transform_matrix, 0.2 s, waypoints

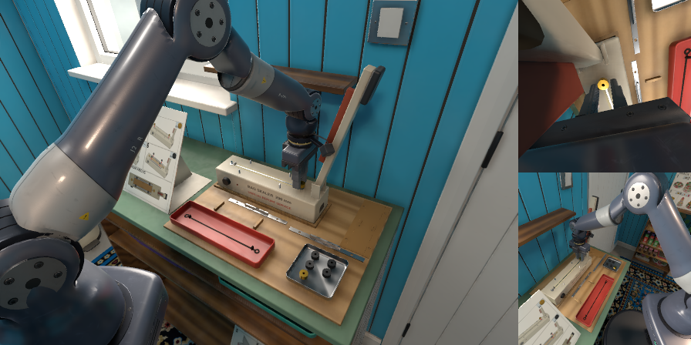R 467 -386 103, 0 0 -100, -83 56 0, 24. Base. Camera -168 -311 600, 81 4 -59, 1 -100 -6
matrix: -0.562 -0.827 0.001 0.467 -0.827 0.562 0.003 -0.386 -0.003 0.001 -1.000 0.103; gripper: 0.024
base: 0.000 0.000 0.000

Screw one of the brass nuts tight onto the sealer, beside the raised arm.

matrix: -0.092 -0.996 0.004 0.464 -0.996 0.092 0.002 -0.386 -0.002 -0.004 -1.000 0.104
